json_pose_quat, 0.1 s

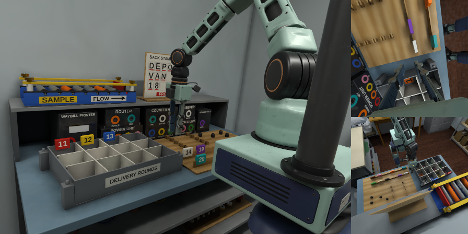R 484 -42 918, 1 0 -100, -100 1 -1, 33. Base. Camera -196 522 1171, 75 -62 -23, -62 -78 9
{"arm": {"position": [0.484, -0.042, 0.918], "rotation": [0.001, -0.704, 0.710, -0.003], "gripper": 0.033}, "base": [0.000, 0.000, 0.000]}

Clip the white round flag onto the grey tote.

{"arm": {"position": [0.458, -0.077, 0.904], "rotation": [-0.003, -0.701, 0.713, -0.001], "gripper": 0.034}}
